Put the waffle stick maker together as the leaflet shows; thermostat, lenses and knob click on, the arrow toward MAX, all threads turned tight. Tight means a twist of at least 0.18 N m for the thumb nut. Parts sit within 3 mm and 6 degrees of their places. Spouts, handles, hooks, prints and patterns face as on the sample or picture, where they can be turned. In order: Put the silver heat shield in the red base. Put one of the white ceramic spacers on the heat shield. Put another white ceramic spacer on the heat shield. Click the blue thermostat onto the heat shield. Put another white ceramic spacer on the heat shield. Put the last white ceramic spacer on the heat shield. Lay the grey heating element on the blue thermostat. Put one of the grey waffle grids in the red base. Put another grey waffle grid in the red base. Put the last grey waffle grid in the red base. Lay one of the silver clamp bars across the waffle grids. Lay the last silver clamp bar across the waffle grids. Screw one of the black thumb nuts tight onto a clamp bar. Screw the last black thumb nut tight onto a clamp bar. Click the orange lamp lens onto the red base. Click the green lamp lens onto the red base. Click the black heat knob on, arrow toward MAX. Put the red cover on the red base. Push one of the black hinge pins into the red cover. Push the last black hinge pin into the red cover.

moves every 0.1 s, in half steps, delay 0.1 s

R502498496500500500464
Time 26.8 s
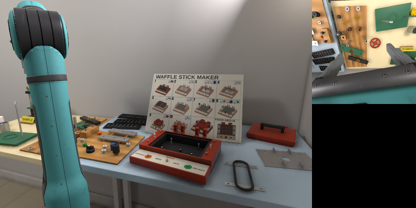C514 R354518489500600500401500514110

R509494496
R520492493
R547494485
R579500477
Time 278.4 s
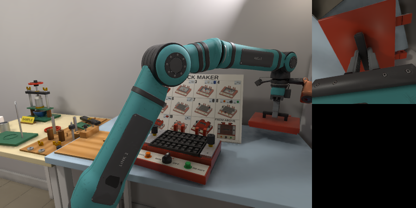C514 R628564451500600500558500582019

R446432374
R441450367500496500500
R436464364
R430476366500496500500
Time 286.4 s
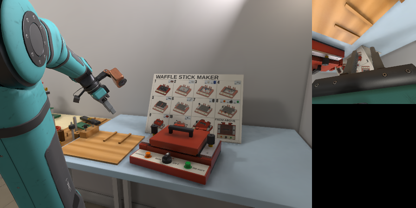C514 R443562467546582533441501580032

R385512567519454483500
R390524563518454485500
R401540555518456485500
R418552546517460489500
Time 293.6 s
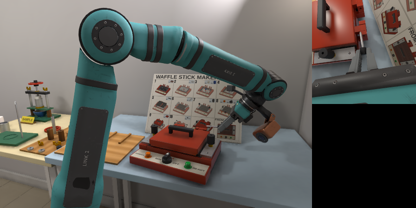C514 R562575430441575530545500589014

R501518498
R498506499
hold
hold
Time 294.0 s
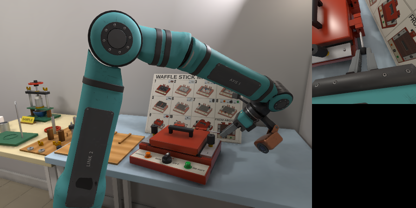C514 R563579430440573533548500588014

hold
hold
hold
R496496498
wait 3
R496498498
R495498502499500497500
R492500502
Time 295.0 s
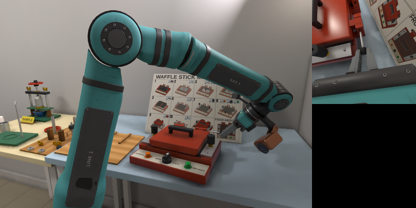C514 R563579430440573533548500588014

R488498505
R485498506499498497500
R485498506
R485498506
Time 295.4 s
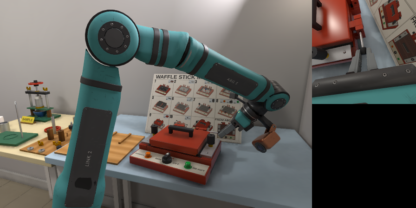C514 R561579431441574532547500588014

R485498506
R485498506
R483496506
R483496506
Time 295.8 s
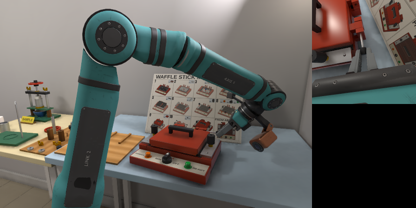C514 R559579432441574531547500588014

R482496508
R483496506
R482496508
R483496506
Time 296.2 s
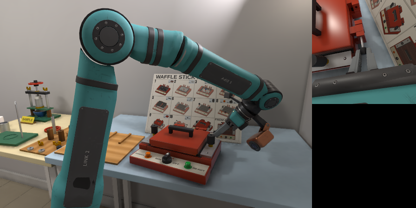C514 R557579433441574531547500588014

R482498508
R483498506
R483498506
R483496506
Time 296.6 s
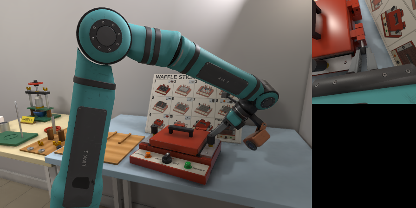C514 R555579435441574531547500588014

R483496506
R483496506
R483498506
R483498506
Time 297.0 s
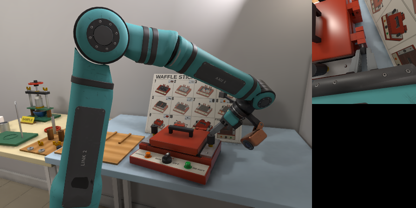C514 R553579436441574531547500588014

R483496506
R485496506
hold
hold
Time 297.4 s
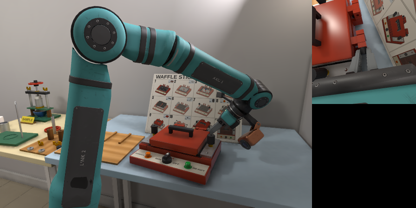C514 R551579437441574531547500588014

R496496500502500501510
R498496499502500501509
hold
hold
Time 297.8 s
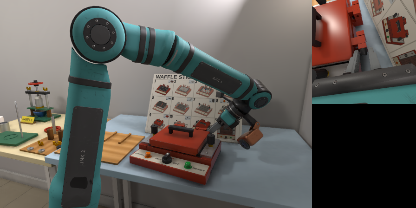C514 R551579437441574532547500588023

hold
hold
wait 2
R498484499
R496470498498500499500
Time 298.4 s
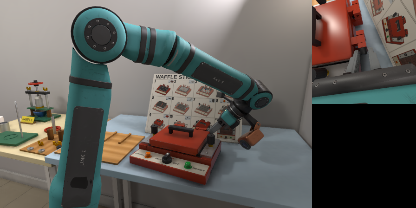C514 R551579437441574532547500588023

R489446499497494494500
R478430499494486485500
R453428502490478476500
R429436504487472470500
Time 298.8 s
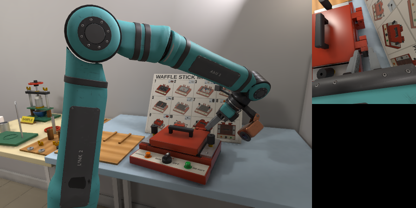C514 R549570437444578527542500591023

R408454509487468465500
R397470512488466464500
R394484515489466462500
R391492515491466463509
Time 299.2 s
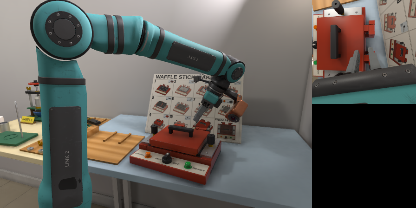C514 R534564439457589511525500597023

R391496515493466462500
R391498515496466461500
R393500516499466461500
R392498518499466461500
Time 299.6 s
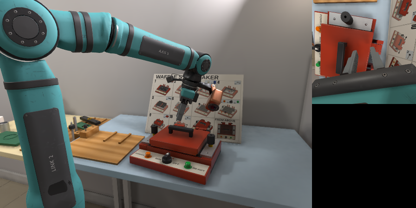C514 R517564442475597501506500600032

R394500519501466462500
R393498521503466461500
R393498521505466462500
R393496521507466463500
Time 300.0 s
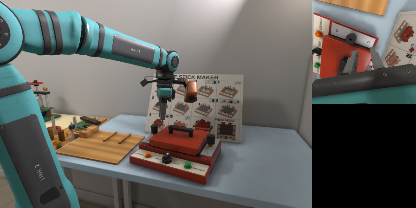C514 R500564445497600499487500599032

R393498524509466464500
R393498524511466463500
R394498526513466464500
R395496525514466467500
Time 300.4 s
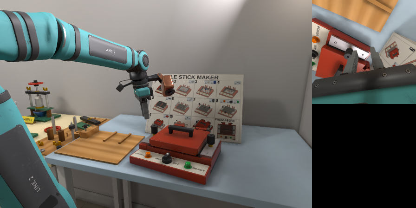C514 R483564449518598505469501595032

R397496525516468467500
R399496526516468470500
R400496525518468471500
R399494526520468472500
